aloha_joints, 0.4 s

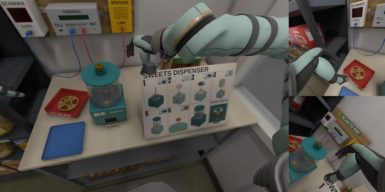R joints 91 76 -57 137 83 -86 100, 454 -120 341, 31 13 -94, 90 26 33, 61, tips 12 3 104, 18 76 106, 4 76 105. L joints 54 73 -29 132 85 -112 154, 500 239 279, 40 -41 -82, -70 -71 1, 46, tips 13 -10 105, 18 -68 105, 3 -69 105. Torso joints 244. Base. Head -19 42. Camera 136 -27 567, 61 -24 -75, -32 -95 4
[0.948, 1.265, -0.502, 2.303, 1.475, -1.947, 2.693, 0.57, 0.013, -0.010, 0.105, 0.018, -0.068, 0.105, 0.003, -0.069, 0.105, 1.591, 1.319, -0.990, 2.397, 1.456, -1.499, 1.750, 0.75, 0.012, 0.003, 0.104, 0.018, 0.076, 0.106, 0.004, 0.076, 0.105, 0.244, 0.000, 0.000, 0.000, -0.332, 0.733]

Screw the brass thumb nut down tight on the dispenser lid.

done
